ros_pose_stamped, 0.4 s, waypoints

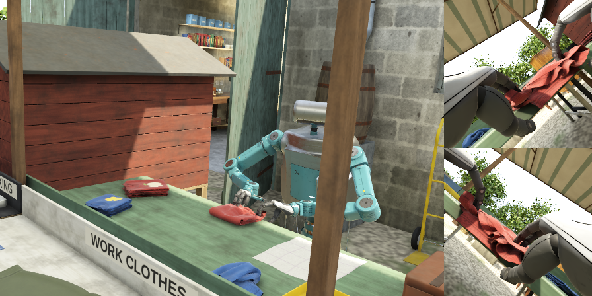R 568 -85 -1, 73 30 -62, 57 23 79, 49, tips 15 15 125, 21 79 126, 4 79 125. L 567 68 0, 73 -29 -62, -57 24 -79, 50, tips 15 -14 124, 21 -79 126, 4 -80 125. Base. Camera 2073 1305 718, -69 -70 -20, -72 69 6
right_pose: {position: {x: 0.5685, y: -0.0847, z: -0.0007}, orientation: {x: 0.503, y: 0.745, z: 0.364, w: 0.244}}
right_gripper: {position: 0.0494}
right_thumb: {thumb_x: 0.0151, thumb_y: 0.0146, thumb_z: 0.1246}
right_index: {index_x: 0.0213, index_y: 0.0787, index_z: 0.1256}
right_middle: {middle_x: 0.0042, middle_y: 0.0792, middle_z: 0.1255}
left_pose: {position: {x: 0.5667, y: 0.0684, z: -0.0005}, orientation: {x: -0.500, y: 0.748, z: -0.361, w: 0.246}}
left_gripper: {position: 0.0502}
left_thumb: {thumb_x: 0.0153, thumb_y: -0.0143, thumb_z: 0.1244}
left_index: {index_x: 0.0213, index_y: -0.0794, index_z: 0.1255}
left_middle: {middle_x: 0.0040, middle_y: -0.0795, middle_z: 0.1253}
base: {forward: 0.0000, left: 0.0000, turn_left: 0.000}

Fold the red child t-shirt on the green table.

right_pose: {position: {x: 0.5731, y: -0.0845, z: 0.0051}, orientation: {x: 0.496, y: 0.726, z: 0.392, w: 0.269}}
right_gripper: {position: 0.0558}
right_thumb: {thumb_x: 0.0150, thumb_y: 0.0113, thumb_z: 0.1246}
right_index: {index_x: 0.0214, index_y: 0.0821, index_z: 0.1256}
right_middle: {middle_x: 0.0042, middle_y: 0.0823, middle_z: 0.1255}
left_pose: {position: {x: 0.5705, y: 0.0657, z: 0.0040}, orientation: {x: -0.496, y: 0.729, z: -0.388, w: 0.271}}
left_gripper: {position: 0.0560}
left_thumb: {thumb_x: 0.0153, thumb_y: -0.0111, thumb_z: 0.1244}
left_index: {index_x: 0.0213, index_y: -0.0825, index_z: 0.1255}
left_middle: {middle_x: 0.0041, middle_y: -0.0816, middle_z: 0.1253}
base: {forward: -0.0001, left: 0.0000, turn_left: 0.000}
